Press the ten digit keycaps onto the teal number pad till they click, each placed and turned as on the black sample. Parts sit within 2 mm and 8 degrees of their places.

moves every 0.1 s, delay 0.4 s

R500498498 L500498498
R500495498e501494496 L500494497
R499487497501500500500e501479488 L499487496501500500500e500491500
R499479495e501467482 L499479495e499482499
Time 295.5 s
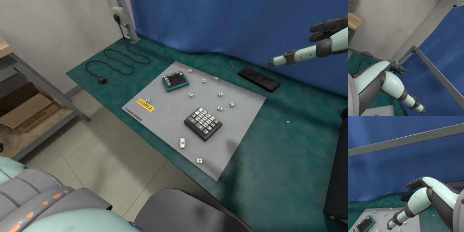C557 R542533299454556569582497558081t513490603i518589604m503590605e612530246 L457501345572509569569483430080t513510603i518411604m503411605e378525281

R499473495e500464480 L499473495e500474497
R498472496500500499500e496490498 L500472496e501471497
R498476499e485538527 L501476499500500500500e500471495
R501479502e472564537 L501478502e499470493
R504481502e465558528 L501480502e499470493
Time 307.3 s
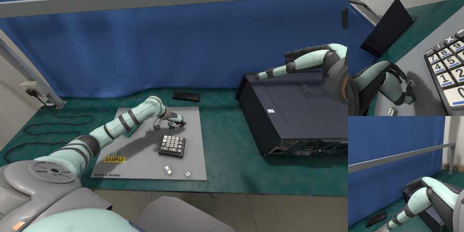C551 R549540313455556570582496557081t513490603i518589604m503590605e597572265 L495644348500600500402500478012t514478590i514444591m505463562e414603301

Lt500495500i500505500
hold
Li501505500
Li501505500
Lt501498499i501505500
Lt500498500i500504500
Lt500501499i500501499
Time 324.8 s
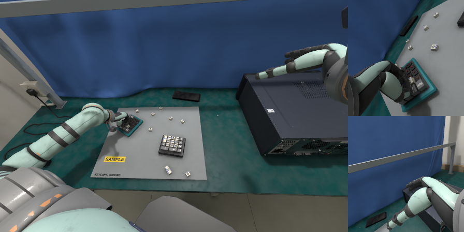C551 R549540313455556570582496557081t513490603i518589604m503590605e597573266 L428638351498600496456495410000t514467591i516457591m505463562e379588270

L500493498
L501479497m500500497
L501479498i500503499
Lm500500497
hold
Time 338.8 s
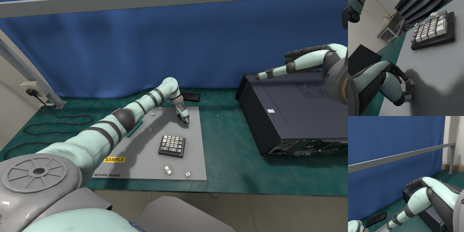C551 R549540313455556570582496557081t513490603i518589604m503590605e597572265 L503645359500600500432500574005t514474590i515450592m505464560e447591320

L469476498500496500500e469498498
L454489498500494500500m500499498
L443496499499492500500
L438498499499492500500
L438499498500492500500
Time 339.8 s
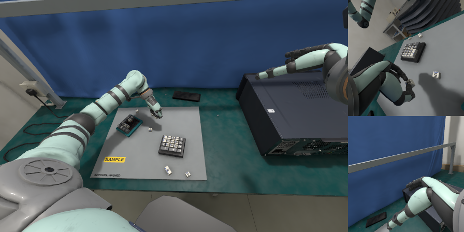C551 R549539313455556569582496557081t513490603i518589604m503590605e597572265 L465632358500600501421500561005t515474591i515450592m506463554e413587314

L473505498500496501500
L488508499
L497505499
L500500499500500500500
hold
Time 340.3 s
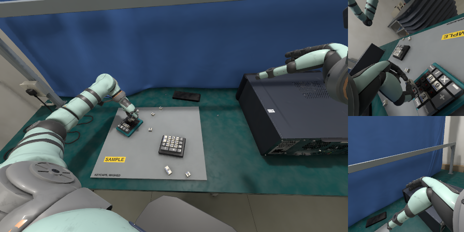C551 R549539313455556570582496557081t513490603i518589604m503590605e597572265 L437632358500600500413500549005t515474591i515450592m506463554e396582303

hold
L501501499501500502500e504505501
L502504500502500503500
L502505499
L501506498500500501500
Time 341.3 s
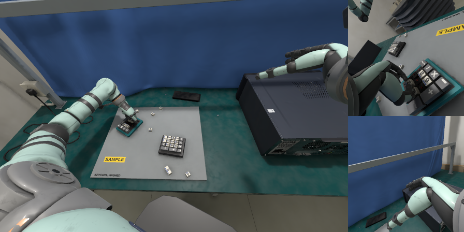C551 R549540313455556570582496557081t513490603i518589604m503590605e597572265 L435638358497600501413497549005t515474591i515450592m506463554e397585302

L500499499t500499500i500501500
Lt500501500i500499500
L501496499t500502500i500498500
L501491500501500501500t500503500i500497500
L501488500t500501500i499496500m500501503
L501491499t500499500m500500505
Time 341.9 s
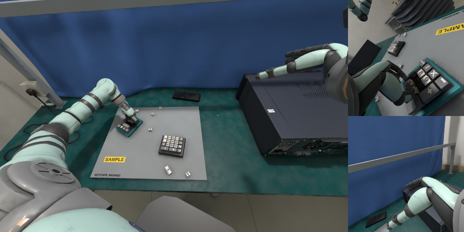C551 R549540313455556570582496557081t513490603i518589604m503590605e597572265 L435638358497600502413496549005t515474591i515450592m506463554e397586302

Lm500500505
L501498499500500501500m500500505
hold
Lm500500503
Lt500498500i501503500
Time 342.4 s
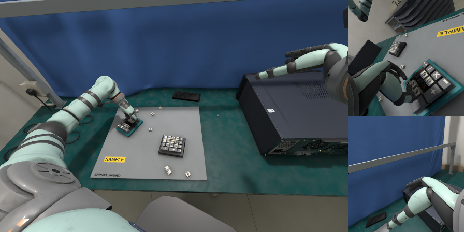C551 R549539313455556570582496557081t513490603i518589604m503590605e597572265 L435635358496600503413495549008t515476591i515446592m506463557e396584302

L499501500t500496500i501506500
L498505501501500499500
L499504500t500497500i500506500
L499501499i500506500
L500501499t500498500i501506500
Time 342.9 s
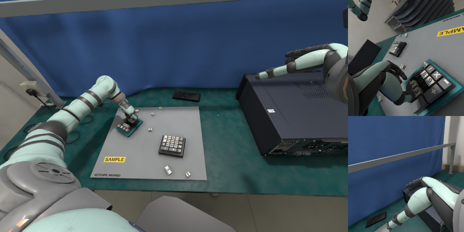C551 R549540313455556570582496557081t513490603i518589604m503590605e597572265 L435635358495600502413494549007t515475591i515446592m506463562e396584303

L500504499t500497500i501505499
L499508499t500496500
L498512499t500496500
L498512499t500497500
L498509500
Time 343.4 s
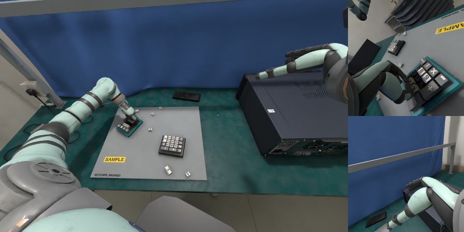C551 R549539313455556570582496557081t513490603i518589604m503590605e597572265 L434638359496600503413495549000t515470591i516456592m506463562e397585303

L500494499
L501480499t500497501
L501480499t500496500
Lt500498499i500503499m500500499
L501495497t501496497i501504497m500500497
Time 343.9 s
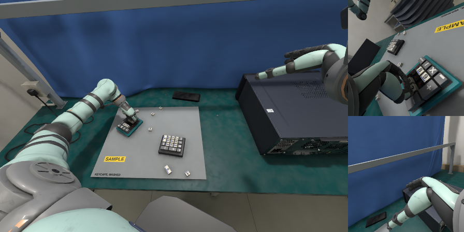C550 R549540314455555570582496557081t513490603i518589604m503590605e596573267 L434639360496600504413495549000t515468590i517458589m506463562e398586304

hold
hold
L503499501499496500500t500501499i499499499
L506498503500490500500t500508501i499490501m500500502
L514498507500479499500t499513500i498483501m500500503
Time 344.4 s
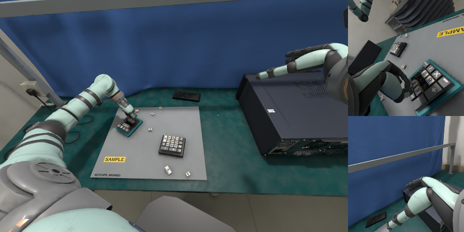C551 R549539313455556570582496557081t513490603i518589604m503590605e597572265 L434633359496600503413495549000t514466591i516458591m506463561e396583303

L521498511500468499500t500513501i498484501
L527498515500459499500i498490500
L530499517500454498500t500504500e502512492
L530499518501453498500e503512493
L529498518502453498500e504510497
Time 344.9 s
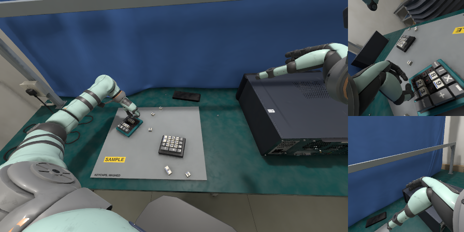C551 R549539313455556570582496557081t513490603i518589604m503590605e597572265 L438634361496600502406496533003t514472591i516450591m506463561e396584302

L527498515502459498500e507509501
L523500512502467498500
L514506507502479499500
L506510503501490499500
L503507500
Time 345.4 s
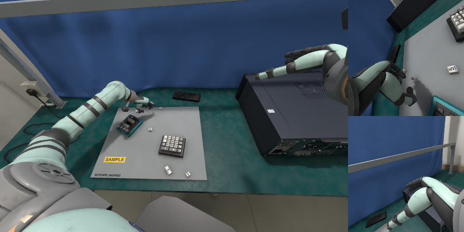C551 R549540313455556570582496557081t513490603i518589604m503590605e597573265 L454634372498600498417497445016t514481590i514440592m506463562e396589299

L501501499501499500500
hold
hold
L500508498t500497500i500503500
L500517498t500498500i500502500
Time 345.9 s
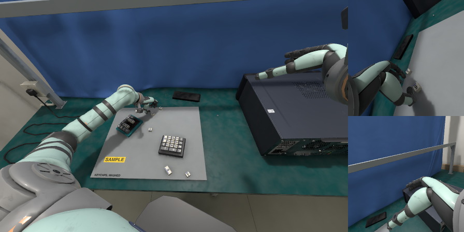C551 R549540313455556570582496557081t513490603i518589604m503590605e597572265 L460638375500600499434500424016t514481590i514440592m506463562e400593299

L500516498t500496499i500504499m500500498
L500511498t500500499i500501500m499500500
L501505498t500499499i500503499m500500499
L500500499t500500501i500501501m500500501
Lt500500501i500501500
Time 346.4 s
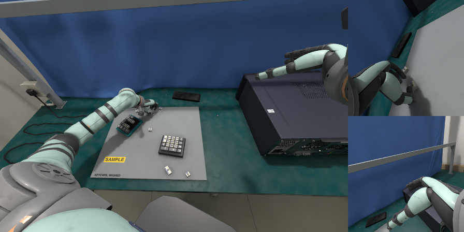C551 R549540313455556570582496557081t513490603i518589604m503590605e597573265 L459643375500600500435500424013t514479590i514442592m506463562e401595299

Lt500497500i500504499m500500499
Lt500498500i500503500m500500501
Lt501496500i501505500
Lt500496500i500504501m500500501
Li500505500
Li500504500
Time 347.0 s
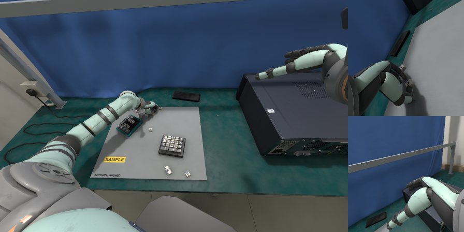C551 R549540313455556570582496557081t513490603i518589604m503590605e597573265 L459645375500600500435500424009t514477590i515446591m505463561e402596298

Lt500501499i500502499
Lt501498498i501503497m500500498
Li501503498m500500497
Lt501496499i501504499
Lm500500497
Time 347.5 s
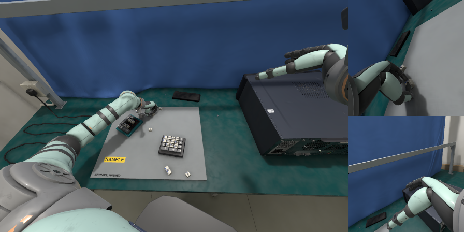C551 R549540313455556570582496557081t513490603i518589604m503590605e597573265 L459645375500600500435500424005t514474591i515450592m505463562e402596298

L501496499m500500497
L501490499
L499482498
L496473496500499500500i500503498m500500497
L490467493500498500500
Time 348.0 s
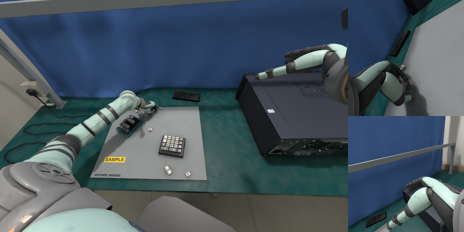C551 R549540313455556570582496557081t513490603i518589604m503590605e597573265 L459645375500600500435500424005t515475591i516451592m505463559e402596298

L477475485500496500500
L463487478500493500500e471487475
L454494473500492500500e469488466
L451497471500491500500e470486462
L456499474500492500500e476487465
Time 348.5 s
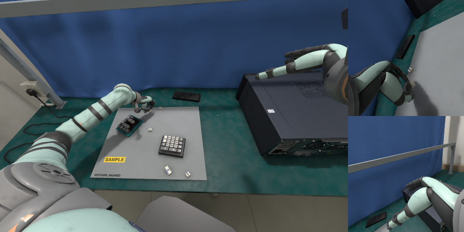C551 R549540313455556570582496557081t513490603i518589604m503590605e597572265 L456633373500600500436500423005t515475591i515451592m505463555e397591298

L465501479500494501500e483491471
L478505487499496501500
L490508494499498500500
L497506498500499500500
hold
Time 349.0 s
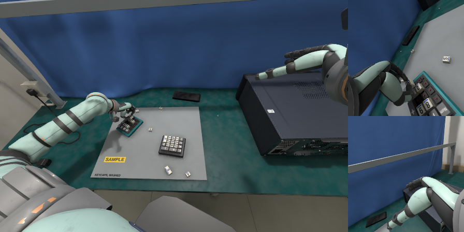C551 R549540313455556570582496557081t513490603i518589604m503590605e597573266 L432632359500600501448501414005t515475591i515451592m505463555e381583280

hold
L500498498
hold
L501500499498501501500
L501503500497502502500
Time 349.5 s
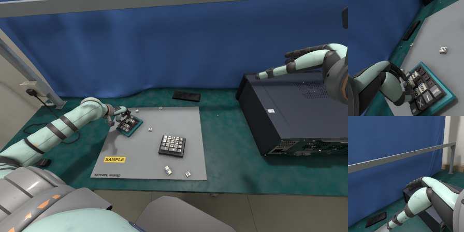C551 R549540313455556570582496557081t513490603i518589604m503590605e597573265 L428635357500600500451500413005t515475591i515451592m505463555e379583274

L500506500
L500506499
L501503499
hold
hold
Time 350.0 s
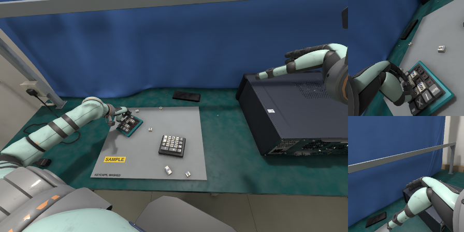C551 R549540313455556570582496557081t513490603i518589604m503590605e597573265 L428636357498600497450497414005t515475591i515451592m505463555e379583276

hold
L500499499t500498499i500502499
Lt500501500i500501500
Li500499500
L500496499t500502500i500498500
L499491499499500501500t500502500i500496500m500500501
L499488499498500501500t500499500i499496500m500500504
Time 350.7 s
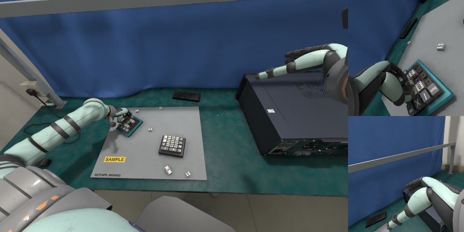C551 R549540313455556570582496557081t513490603i518589604m503590605e597573265 L428638357498600497450497414005t515475591i515451592m505463555e379584276

L500491499t500499500m500500505
Lm500500505
Lm500500504
hold
Lt500497500i500503500m500500502
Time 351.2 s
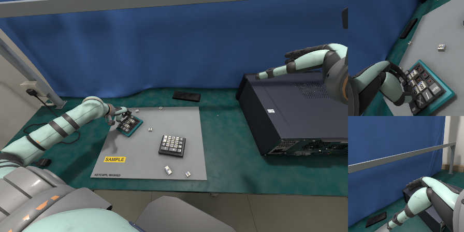C551 R549540313455556570582496557081t513490603i518589604m503590605e597573265 L427636357497600496450495414008t515477591i515448592m505463556e379581277

L499502498t500495500i501505500
L498505497i501505500
L499504497i501505500
L500502498i500505500
L500502499t500498500i500505500
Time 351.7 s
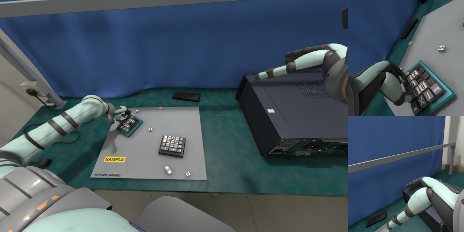C551 R549540313455556570582496557081t513490603i518589604m503590605e597573265 L427635357497600496450495414007t515475591i515446592m506463561e379581277

L500504500t500497500i501505499
L499508500t500496500
L498512499t500496500i500502500
L498512498
L498509498t500497501
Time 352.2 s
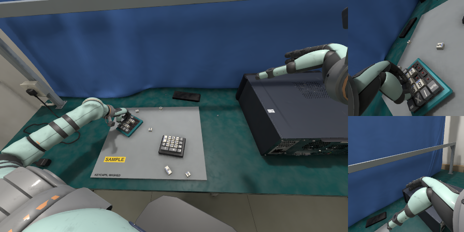C551 R549540313455556570582496557081t513490603i518589604m503590605e597573265 L426638357497600495450495414000t515470591i515454592m506463562e379582276

L499495498
L500481498
L501480499t500500499i500501500
L501489497t501496498i501503498m500500499
Lt501495497i501504497m500500497
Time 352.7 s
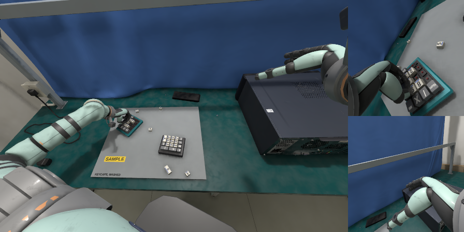C550 R549540314455555570582496557081t513490603i518589604m503590605e596573267 L426639358498600496450496414000t514468590i516457590m506463562e379584278

hold
L501499499
L505499498501504500500t500501499i499499499e502505500
L511498496501511500500t500509501i499490500m500500502e503504503
L525498492501524500500t500514501i498484501e505503510
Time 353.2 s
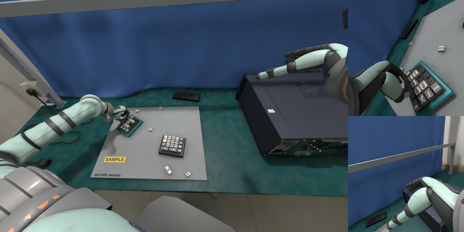C551 R549540313455556570582496557081t513490603i518589604m503590605e597572265 L426634356497600496450495414000t514466591i516457591m506463562e378579276

L538498488501536499500t499513501i498485501e509505517
L546498486501544498500m500500502e515509524
L550498486501548498500e521512530
L547499486500545498500e524513531
L539500488500537498500t500501499
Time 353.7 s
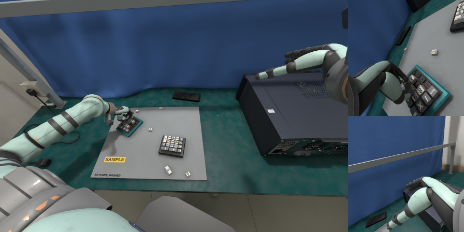C551 R549540313455556570582496557081t513490603i518589604m503590605e597573265 L430634356497600497439495421000t514470590i516453591m506463560e379581278

L525506492500524498500
L512510495499512499500
L504507497
hold
hold
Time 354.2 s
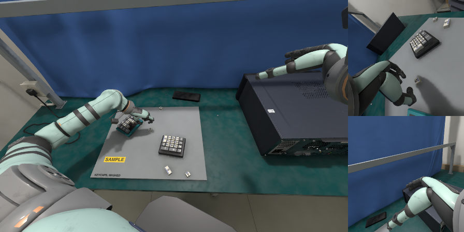C551 R549540313455556570582496557081t513490603i518589604m503590605e597572265 L456634348499600501400499496016t513480591i514440592m506464563e389586292

L501498499
hold
hold
L500508499t501498501i500501500
L500516499501501499500t500498500i500503499m500500499
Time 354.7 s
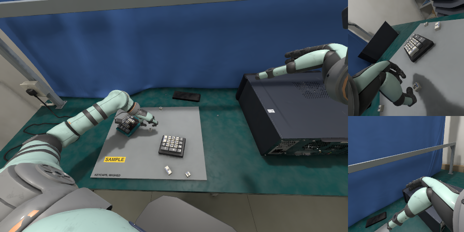C551 R549540313455556570582496557081t513490603i518589604m503590605e597572265 L459638348500600500400500507016t514481590i514440592m506464563e392589294

L500515499i500502500m499500500
L500511499
L500506499t500497499i500503499m500500498
Lt501500500i500501500m501500500
Lt500499500i500503499m500500499
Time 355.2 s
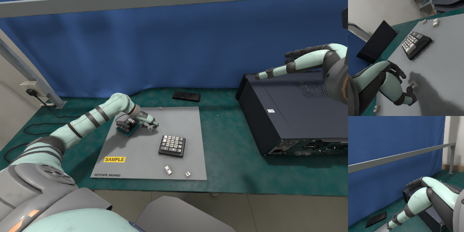C551 R549540313455556570582496557081t513490603i518589604m503590605e597572265 L460642348501600501400501507014t514479590i514442591m506463562e393591294

Lt500500501i500500501m500500501
Lt500499500i500501500
Li500501500
Lt501496500i501505500
Lt501496500
Li500504500
Lt500497500i500505500
hold
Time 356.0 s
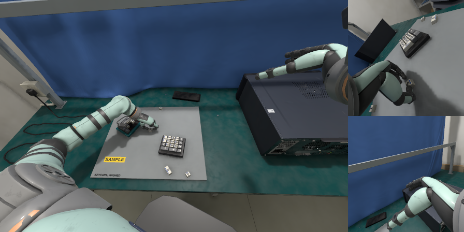C551 R549540313455556570582496557081t513490603i518589604m503590605e597572265 L459645348501600501400500507010t514477590i514444591m505464562e394593293

Lt500502500i500501500
Lt500499498i501503498m500500499
Lt500498498m500500497
Lt500496498i501504498
Lm500500497
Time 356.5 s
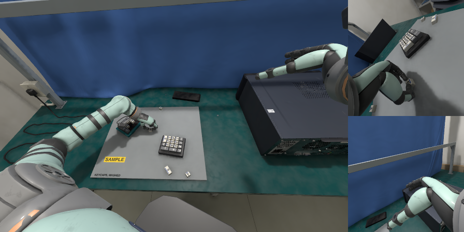C551 R549540313455556570582496557081t513490603i518589604m503590605e597572265 L460645348501600501400501507004t515474591i515449592m505464562e394593293

L501495499m500500497
L501488499
L500480499500499500500m500500497
L498472499500495500500
L495468499500488500500
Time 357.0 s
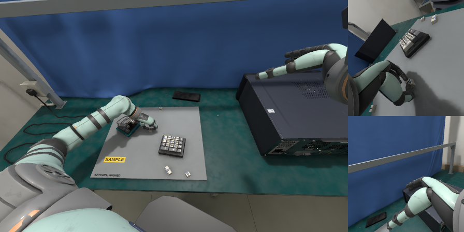C551 R549540313455556570582496557081t513490603i518589604m503590605e597572265 L459645348501600501400500507005t515474590i516450591m505464559e394593293

L490477500500474500500m500499498e483487487
L486490501499461500500e482493478
L483496502500454500500e483496475
L482498503500451500500e488501476
L483498503500450499500e495511478
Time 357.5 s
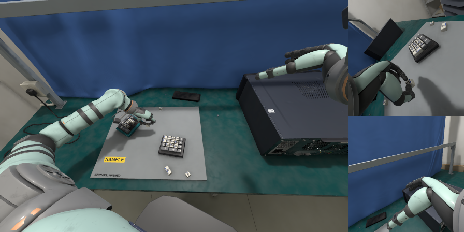C551 R549540313455556570582496557081t513490603i518589604m503590605e597572265 L458634348500600501400500498005t515474590i516450591m505463555e390586293

L483498503501450500500e503521481
L482499503501449500500e511527487
L481499503500449500500e517529493
L481499503500449500500e524532500
L482499503500449501500
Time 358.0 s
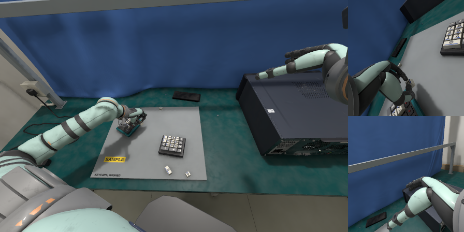C551 R549540313455556570582496557081t513490603i518589604m503590605e597573266 L449632350500600500436500423005t515474590i516450591m505462554e382586280

L482499503500449501500
L483498502500450501500
L485499502499455501500
L488500501499463502500
L493505500499476502500
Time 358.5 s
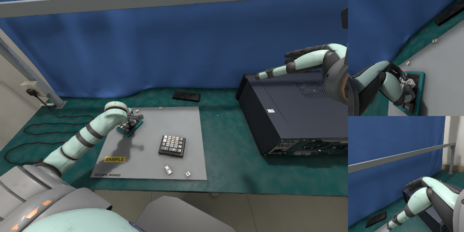C551 R549540313455556570582496557081t513490603i518589604m503590605e597573266 L439632352502600500527500404005t515474590i516450591m505462554e392601277

L498509499499489501500
L500506499499496501500
L500502499500499501500
L501499499
hold
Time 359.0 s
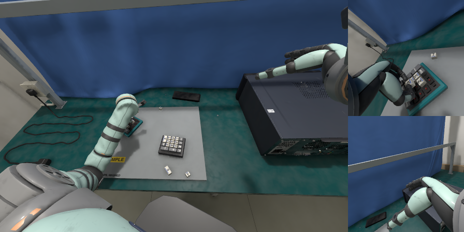C551 R549540313455556570582496557081t513490603i518589604m503590605e597572265 L430633353501600501586500450005t515474590i516450591m505462554e417618280

hold
L501500498498499498500
L501503498497499497500
L501506499499499498500
L500507499
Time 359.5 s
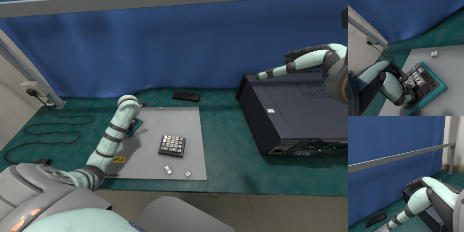C551 R549540313455556570582496557081t513490603i518589604m503590605e597572265 L431635354500600501587500451005t515474590i516450591m505462554e418618280

L500503499
hold
hold
L500499499t501497499i500503499
Lt500499500i500501500
